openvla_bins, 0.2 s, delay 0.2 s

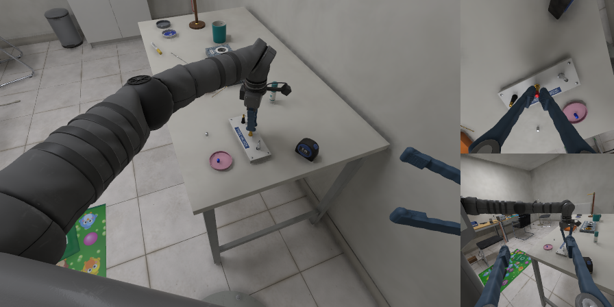R 304 51 396, -86 -34 38, 51 -68 52, 124. L 76 -99 807, 0 62 78, -26 76 -60, 8. Camera 640, 0 -62 -79

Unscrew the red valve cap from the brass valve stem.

128 128 128 128 128 128 255 128 128 128 128 76 61 0
